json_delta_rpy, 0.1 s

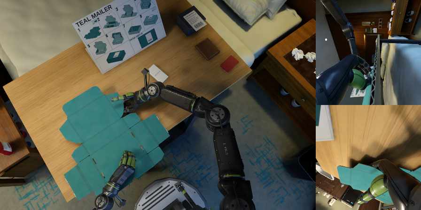R 659 -108 83, 36 93 -2, 7 -5 -100, 96, tips 15 -11 123, 21 104 125, 4 104 125, -13 105 122, -28 104 102. L 425 -10 15, 75 -46 -47, 24 86 -45, 15, tips 9 -34 123, 21 -64 125, 4 -64 126, -12 -65 122, -28 -67 109. Base. Camera 264 -67 1125, 25 -18 -95, -58 -81 1

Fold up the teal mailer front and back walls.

{"right": {"position": {"x": -6.1, "y": 1.6, "z": 6.1}, "rotation": {"roll": 0.3, "pitch": -4.2, "yaw": 0.8}}, "left": {"grip": 0.27, "thumb": {"thumb_x": 1.5, "thumb_y": 0.2, "thumb_z": 0.1}}}
